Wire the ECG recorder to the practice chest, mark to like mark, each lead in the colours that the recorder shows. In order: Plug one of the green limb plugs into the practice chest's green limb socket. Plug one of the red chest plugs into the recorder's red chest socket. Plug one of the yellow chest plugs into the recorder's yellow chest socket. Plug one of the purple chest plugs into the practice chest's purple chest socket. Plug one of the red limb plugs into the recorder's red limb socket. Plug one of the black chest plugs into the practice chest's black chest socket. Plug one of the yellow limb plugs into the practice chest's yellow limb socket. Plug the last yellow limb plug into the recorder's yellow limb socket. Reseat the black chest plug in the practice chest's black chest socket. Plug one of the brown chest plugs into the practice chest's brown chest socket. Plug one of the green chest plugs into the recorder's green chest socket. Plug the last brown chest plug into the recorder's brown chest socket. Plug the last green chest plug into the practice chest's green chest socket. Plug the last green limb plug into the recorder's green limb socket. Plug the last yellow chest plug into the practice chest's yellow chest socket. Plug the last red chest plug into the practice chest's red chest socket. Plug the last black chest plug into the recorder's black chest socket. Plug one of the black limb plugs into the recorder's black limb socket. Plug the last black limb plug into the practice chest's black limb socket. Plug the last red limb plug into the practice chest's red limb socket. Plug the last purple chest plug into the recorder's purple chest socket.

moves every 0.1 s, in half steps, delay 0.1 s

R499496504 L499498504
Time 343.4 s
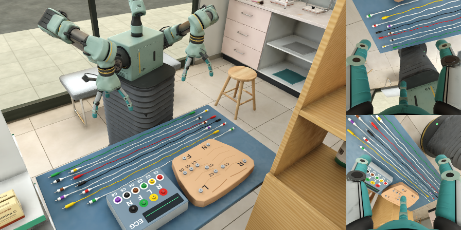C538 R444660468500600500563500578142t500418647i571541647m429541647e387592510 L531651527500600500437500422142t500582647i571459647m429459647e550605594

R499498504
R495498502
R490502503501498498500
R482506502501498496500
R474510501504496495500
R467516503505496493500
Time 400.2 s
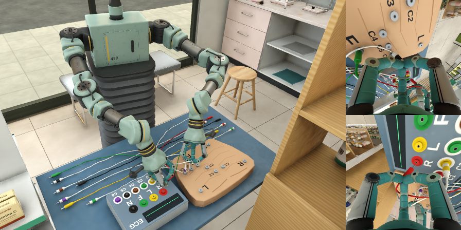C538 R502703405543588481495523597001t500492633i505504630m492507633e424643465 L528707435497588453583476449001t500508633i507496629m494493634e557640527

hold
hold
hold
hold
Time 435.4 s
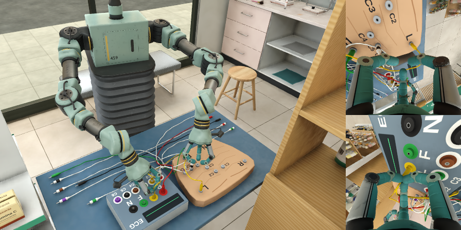C538 R489709401551583477498528596001t500491633i506503630m492506634e406651462 L532698429496594466575480438023t500519633i517490633m483490633e549634519

L477518553529534497500
L481544544523526496500
L486564531
L493570517
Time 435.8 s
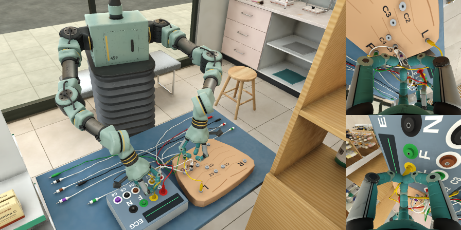C538 R489709401551583477498528596001t500491633i506503630m492506634e406651462 L529701438493598483561490421023t500519633i517490633m483491633e547632517

L497560507502502501500
L499544504
L499530502
L499522502
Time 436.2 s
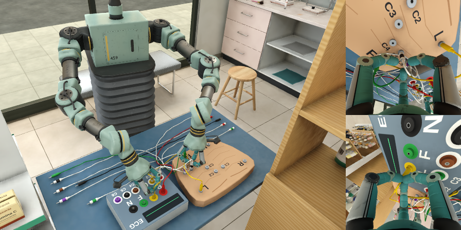C538 R489709401551583477498528596001t500491633i506503630m492506634e406651462 L528712440493599486558493419023t500519633i517490633m483491633e545639516

L497516501
L497510503
hold
hold
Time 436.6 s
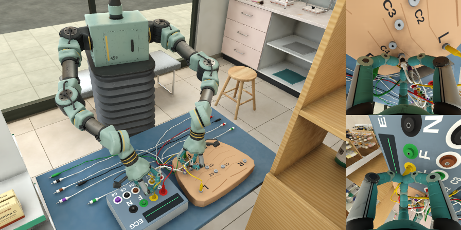C538 R489709401551583477498528596001t500491633i506503630m492506634e406651462 L528716440493599486558493419023t500519633i517490633m483491633e544641516

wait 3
L499498502
L500498500
hold
hold
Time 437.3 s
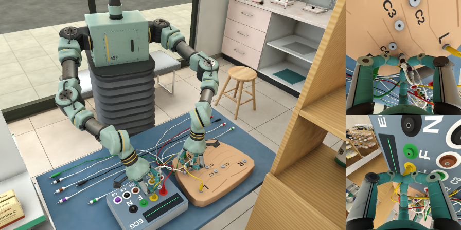C538 R489709401551583477498528596001t500491633i506503630m492506634e406651462 L528716440493599486558493419023t500519633i517490633m483491633e544641516

hold
Lt500496500i496502500m504502500
Lt500495500m505502500
Li496502500m505502500
Lt500496500i496503500m505503500
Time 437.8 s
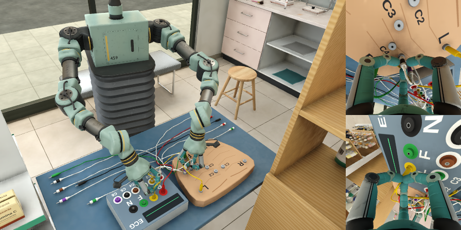C538 R489709401551583477498528596001t500491633i506503630m492506634e406651462 L528716440493599486558493419016t500515633i514492633m486492633e544641516

Lt500496500i496503500m505503500
Lt500498500i496503500m505503500
Lt500501500i500500499m505503500
Lt500496497i494503496m506504496
Lt500488491i484509487m515509486
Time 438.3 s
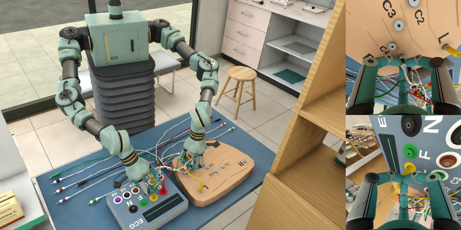C538 R489709401551583477498528596001t500491633i506503630m492506634e406651462 L528716440493599486558493419009t500513633i512493634m491495634e544641516

Lt500484489i480511483m518511481
Lt500486490i481511484m517510483
L497494501t500485489i479512481m519511481
L497490501t500483487i477514478m521512478
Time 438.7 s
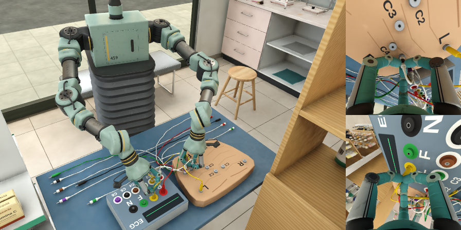C538 R489709401551583477498528596001t500491633i506503630m492506634e406651462 L528716440493599486558493419007t500511632i511493633m492495633e544641516

L497486501t500482485i475515475m523513475
L497486501498500499500
Lm523514475
Li475515475
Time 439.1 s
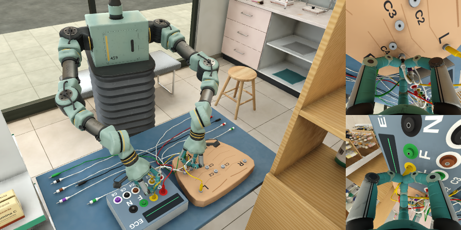C538 R489709401551583477498528596001t500491633i506503630m492506633e406651462 L528716440493599486558493419006t500511632i511493633m492495633e544641516

hold
L498488499
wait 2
L497486501
L497484501
hold
L498484499
hold
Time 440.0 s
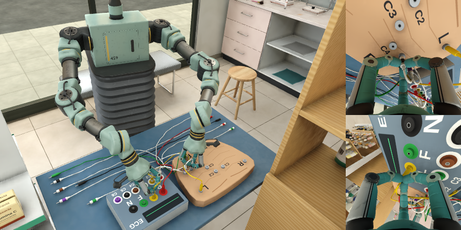C538 R490709401551583477498528596001t500491633i506503630m492506633e406651462 L528716440493599486558493419006t500511632i511493633m492495633e545640516

hold
L497482501
L497480501
hold
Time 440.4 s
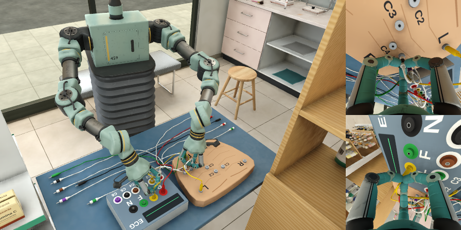C538 R489709401551583477498528596001t500491633i506503630m492506634e406651462 L528715440493599486558492419006t500511632i511493633m492495633e545640516

hold
L497500501
Lt500484489i478514480m521512480
Lt500486491i481512483m518511483
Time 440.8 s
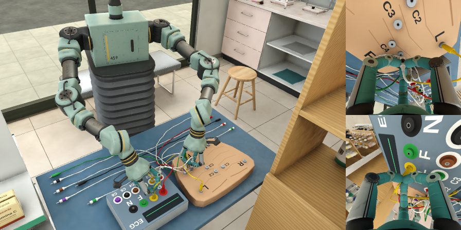C538 R489709401551583477498528596001t500491633i506503630m492506634e406651462 L528713439493599485558492419006t500511632i511493633m492495633e545639516

hold
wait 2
L498500506
hold
hold
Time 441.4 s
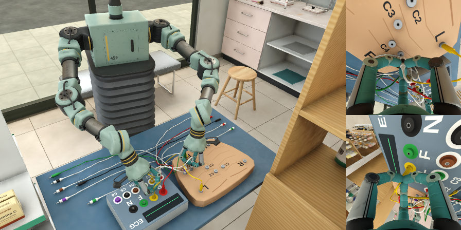C538 R489709401551583477498528596001t500491633i506503630m492506634e406651462 L528713440493599485558492419006t500511632i511493633m492495633e545639516

Lt500485488i478513480m520512480
Lt500483486i477514477m522513477
Lt500481485i475515474m524514474
hold
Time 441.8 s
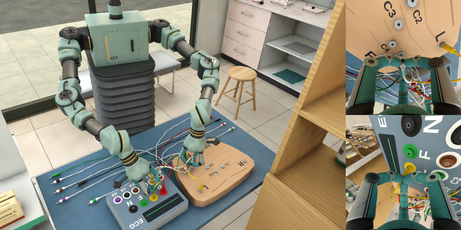C538 R489709401551583477498528596001t500491633i506503630m492506634e406651462 L528713440493599485558492419006t500511632i511493633m492495633e545639516

hold
L499498502503500499500
L499498504
L494498504505500498500
L490498505505500498500t500483487i476515477m523514477
L486498503508500497500t500482486i476515476m523514476
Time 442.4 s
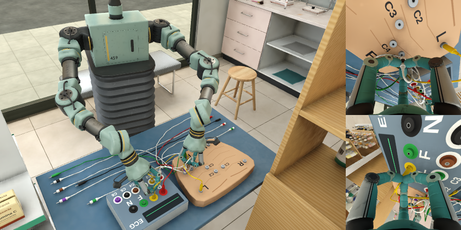C538 R489709401551583477498528596001t500491633i506503630m492506634e406651462 L528713440494599487558493419006t500511632i511493633m492495633e545639516

L486498503t500481485i475515474m524514474
L486498503505500498500
L485500505505500498500t500483486i476515476m523514476
L487502506505500498500t500486489i480512482m519511482
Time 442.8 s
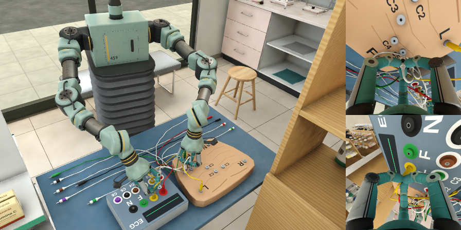C538 R489709401551583477498528596001t500491633i506503630m492506634e406651462 L526713440496599491558495419006t500511632i511493633m492495633e542638514

L487504506505500498500t500486490i481512483m518511483
L487504506
L487502506504500500500
L491500505505500498500
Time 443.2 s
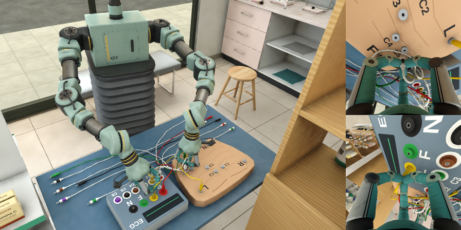C538 R489709401551583477498528596001t500491633i506503630m492506634e406651462 L524715441497600494558497419006t500511632i511493633m492495633e540638512

hold
L502496501503500497500
L507494498503500499500
L510490497504500500500
